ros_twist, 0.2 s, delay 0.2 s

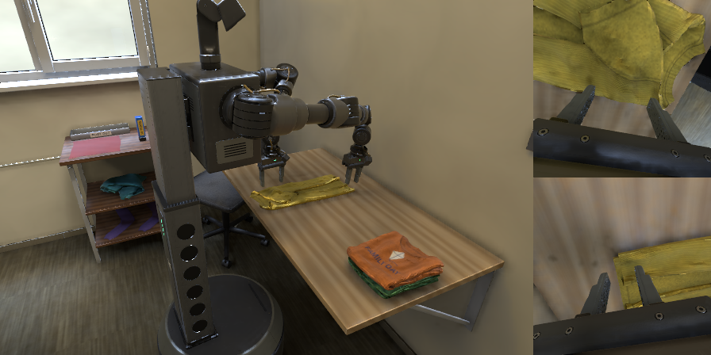R 616 -65 50, -8 4 -100, -100 0 8, 38. L 302 78 58, 0 -2 -100, -100 1 0, 78. Base. Camera -289 -1044 723, 40 80 -45, 89 -46 -1

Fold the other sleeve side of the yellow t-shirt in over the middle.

right_twist: {linear: {x: 0.000, y: 0.000, z: 0.000}, angular: {x: 0.00, y: 0.00, z: 0.00}}
right_gripper: {position: 0.038}
left_twist: {linear: {x: 0.026, y: 0.020, z: 0.040}, angular: {x: -0.05, y: -0.01, z: 0.00}}
left_gripper: {position: 0.078}
cmd_vel: {linear: {x: 0.000, y: 0.000}, angular: {z: 0.00}}
